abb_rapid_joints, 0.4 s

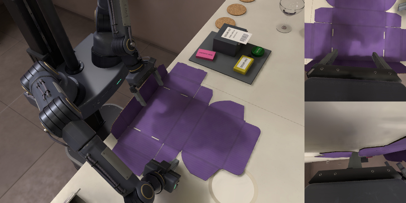R joints 13 62 -5 57 41 77 59, 612 -161 22, 0 84 -55, -100 0 0, 0. L joints -48 29 -11 124 -57 30 86, 395 25 77, 43 -1 -90, 0 -100 1, 110. Torso joints 493. Base. Camera 862 -509 940, -40 46 -79, 82 56 -10
T_ROB_R: MoveAbsJ [13.2,62.3,-5.1,57.0,40.7,76.7,58.8], vmax, fine, tool0;
T_ROB_R: g_MoveTo 0.0;
T_ROB_L: MoveAbsJ [-48.5,28.8,-11.1,124.4,-57.4,30.2,86.1], vmax, fine, tool0;
T_ROB_L: g_MoveTo 109.5;
Set_torso [493.2];
Set_base [0.0,0.0,0.0];

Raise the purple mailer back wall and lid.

T_ROB_R: MoveAbsJ [10.6,59.2,-10.1,57.5,34.8,74.9,61.1], vmax, fine, tool0;
T_ROB_L: MoveAbsJ [-51.0,26.3,-2.4,124.6,-53.0,39.3,68.8], vmax, fine, tool0;
T_ROB_L: g_MoveTo 66.1;
